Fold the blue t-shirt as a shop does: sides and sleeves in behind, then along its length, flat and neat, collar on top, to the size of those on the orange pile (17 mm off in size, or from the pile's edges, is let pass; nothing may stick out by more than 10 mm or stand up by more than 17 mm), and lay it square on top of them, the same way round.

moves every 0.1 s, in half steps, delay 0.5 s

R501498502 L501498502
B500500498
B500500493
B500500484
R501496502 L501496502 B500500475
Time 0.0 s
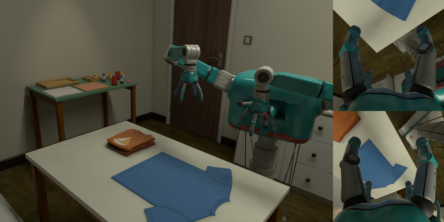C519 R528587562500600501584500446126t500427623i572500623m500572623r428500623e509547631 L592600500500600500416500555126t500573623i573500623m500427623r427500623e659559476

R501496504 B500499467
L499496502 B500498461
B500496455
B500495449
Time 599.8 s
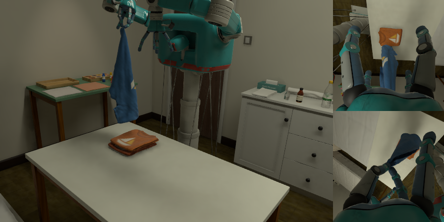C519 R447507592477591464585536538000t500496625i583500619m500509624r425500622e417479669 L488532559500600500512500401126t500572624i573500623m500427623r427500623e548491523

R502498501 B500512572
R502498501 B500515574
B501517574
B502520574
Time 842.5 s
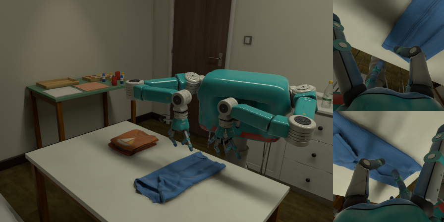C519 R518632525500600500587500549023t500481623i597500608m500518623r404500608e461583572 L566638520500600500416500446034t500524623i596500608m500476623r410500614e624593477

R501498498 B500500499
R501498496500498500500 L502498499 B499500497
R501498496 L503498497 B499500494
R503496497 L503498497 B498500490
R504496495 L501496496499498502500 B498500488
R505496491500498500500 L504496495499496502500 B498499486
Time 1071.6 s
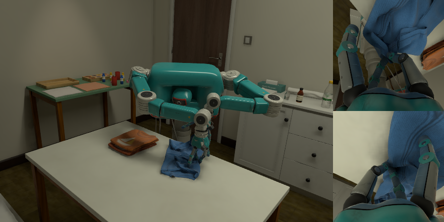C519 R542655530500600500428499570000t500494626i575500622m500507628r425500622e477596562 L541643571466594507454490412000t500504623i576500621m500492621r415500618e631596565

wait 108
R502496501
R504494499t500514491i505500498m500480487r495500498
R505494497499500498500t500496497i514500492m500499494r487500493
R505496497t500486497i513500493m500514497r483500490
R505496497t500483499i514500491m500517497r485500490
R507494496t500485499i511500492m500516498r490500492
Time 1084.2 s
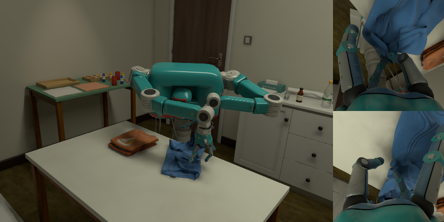C519 R546650528500600500429500570030t500478623i596500609m500522623r403500608e481593562 L541643571466594507454490412000t500504623i576500621m500492621r415500618e631596565

R480474505500520500500
R481478507500520500500
R483482510500520500500
R483484510501522498500
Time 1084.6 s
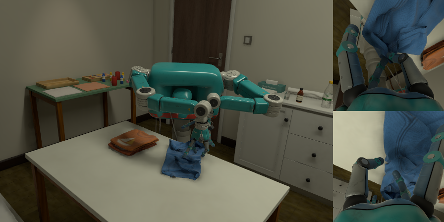C519 R541644528500600500440500580030t500478623i596500609m500522623r403500608e475591560 L541643571466594507454490412000t500504623i576500621m500492621r415500618e631596565

R485486510501524498500e478492496
R484488512500524500500
R486490513500524500500
R487490511500524500500
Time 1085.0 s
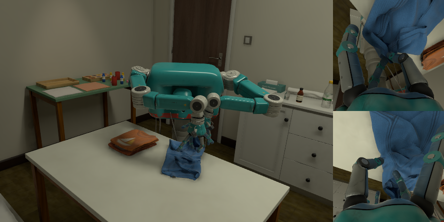C519 R536639529500600500453500588030t500478623i596500609m500522623r403500608e470589559 L541643571466594507454490412000t500504623i576500621m500492621r415500618e631596565

R487490511502524501500
R486490513502524501500
R486490513500524500500
R487490511500524500500
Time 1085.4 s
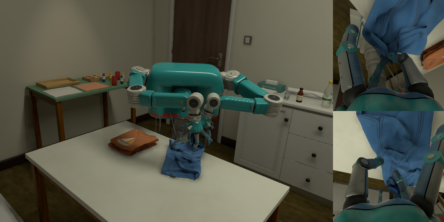C519 R533636531500600499470501595030t500478623i596500609m500522623r403500608e465588558 L541643571466594507454490412000t500504623i576500621m500492621r415500618e631596565

R487492511501524498500
R487492511501524498500
R487492511500526500500
R487492511500524500500
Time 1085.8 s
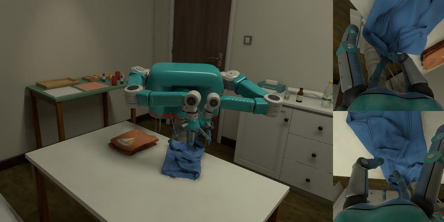C519 R530634533500600500488500599030t500478623i596500609m500522623r403500608e461588558 L541643571466594507454490412000t500504623i576500621m500492621r415500618e631596565

R487492511500524500500
R487492511500524500500
R489494511500524500500
R487494509500524500500
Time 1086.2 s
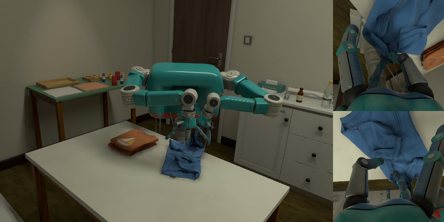C519 R526633535501600500507500600030t500478623i596500609m500522623r403500608e457588558 L541643571466594507454490412000t500504623i576500621m500492621r415500618e631596565

R487494509500526500500
R489494511500526500500
R489496511500524500500
R489496509500524500500
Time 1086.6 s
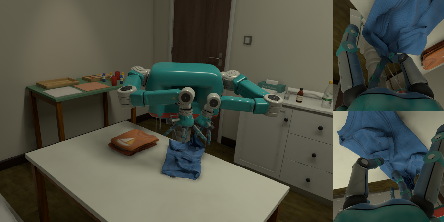C519 R524632537500600500525500597030t500478623i596500609m500522623r403500608e454589558 L541643571466594507454490412000t500504623i576500621m500492621r415500618e631596565

R489496509500524500500
R489496509500522500500
R494498507501514498500
hold
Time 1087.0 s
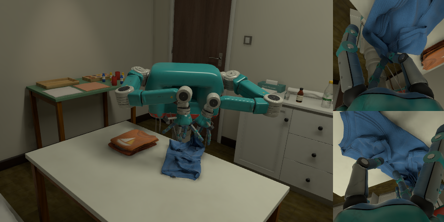C519 R521631539500600500544500590030t500478623i596500609m500522623r403500608e451590559 L541643571466594507454490412000t500504623i576500621m500492621r415500618e631596565

R500498500500500500500
hold
R499496502
R498498506500502500500
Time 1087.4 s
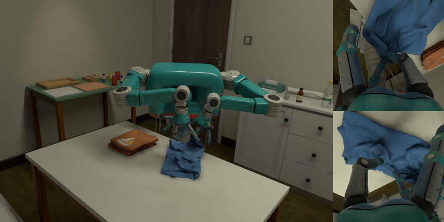C519 R518631540500600500559500581030t500478623i596500609m500522623r403500608e449590559 L541643571466594507454490412000t500504623i576500621m500492621r415500618e631596565

R497500510502506499500
R496502515503508497500
R495504519504510495500
R494506523504514495500
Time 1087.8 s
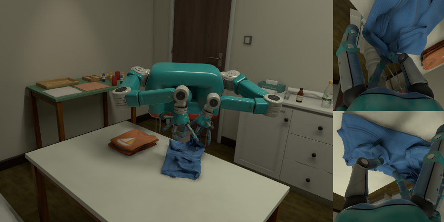C519 R518631540501600500561500579030t500478623i596500609m500522623r403500608e448591559 L541643571466594507454490412000t500504623i576500621m500492621r415500618e631596565

R493510525504516495500
R491512526504518493500
R491512526507518491500
R492512527507518491500
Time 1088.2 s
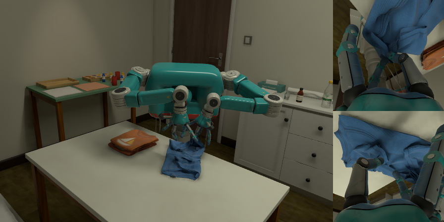C519 R518631541501600501563499577030t500478623i596500609m500522623r403500608e447592559 L541643571466594507454490412000t500504623i576500621m500492621r415500618e631596565

R495514526506520493500
R495514524506520493500
R495514524507518491500
R494516521505518491500
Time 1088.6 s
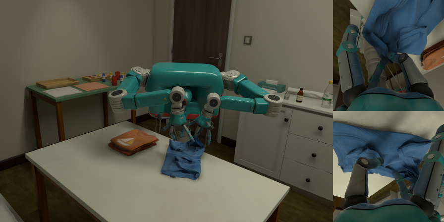C519 R516634547506600503572493569030t500478623i596500609m500522623r403500608e443596561 L541643571466594507454490412000t500504623i576500621m500492621r415500618e631596565

R497516520504518493500
R499516518506518493500
R499518518507516491500
R499518518505514491500
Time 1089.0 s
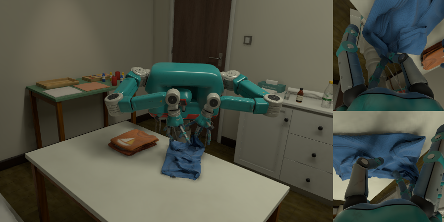C519 R515637552513599507581486557030t500478623i596500609m500522623r403500608e438601563 L541643571466594507454490412000t500504623i576500621m500492621r415500618e631596565

R498520516505514491500
R500520515505514491500
R501520513502512492500
R499520510502510494500
